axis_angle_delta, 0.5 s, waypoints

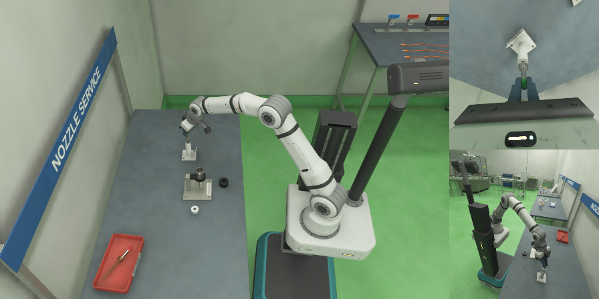R -272 -631 164, -20 -38 -91, 89 -46 0, 11. Base. Camera 848 -293 1244, -69 -9 -72, -14 99 0

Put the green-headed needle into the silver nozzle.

position: 1.3 0.7 13.1; rotation: -0.02 0.13 0.99 2.8; gripper: 0.0
base: 0.0 0.0 0.0
